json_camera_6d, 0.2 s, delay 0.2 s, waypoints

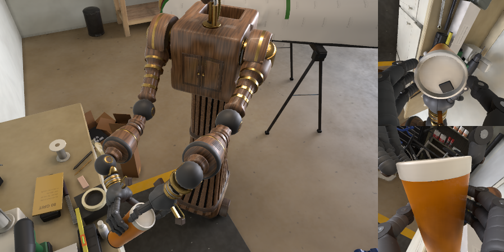R -189 324 931, 49 79 -37, -63 2 -78, 70, tips 0 -47 144, 23 42 146, 0 41 147, -23 39 146. L -140 280 894, -60 62 50, -63 2 -78, 83, tips 0 51 144, 23 -45 147, 0 -50 147, -23 -45 147. Camera 1165, 1 -71 -70
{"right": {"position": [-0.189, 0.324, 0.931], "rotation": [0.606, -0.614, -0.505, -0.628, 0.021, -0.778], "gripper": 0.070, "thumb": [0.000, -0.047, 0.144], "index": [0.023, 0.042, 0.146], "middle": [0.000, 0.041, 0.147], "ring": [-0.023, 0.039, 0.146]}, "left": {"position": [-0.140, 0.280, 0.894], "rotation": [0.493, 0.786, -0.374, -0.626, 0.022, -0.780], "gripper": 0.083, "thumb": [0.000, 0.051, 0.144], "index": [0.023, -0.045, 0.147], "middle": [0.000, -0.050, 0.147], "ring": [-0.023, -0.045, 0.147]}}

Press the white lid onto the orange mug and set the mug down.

{"right": {"position": [-0.189, 0.324, 0.931], "rotation": [0.607, -0.610, -0.509, -0.631, 0.019, -0.775], "gripper": 0.054, "thumb": [0.000, 0.004, 0.127], "index": [0.023, 0.013, 0.141], "middle": [0.000, 0.012, 0.141], "ring": [-0.023, 0.010, 0.140]}, "left": {"position": [-0.137, 0.277, 0.892], "rotation": [0.495, 0.788, -0.367, -0.620, 0.024, -0.784], "gripper": 0.100, "thumb": [0.000, 0.062, 0.144], "index": [0.023, -0.060, 0.147], "middle": [0.000, -0.061, 0.147], "ring": [-0.023, -0.058, 0.147]}}
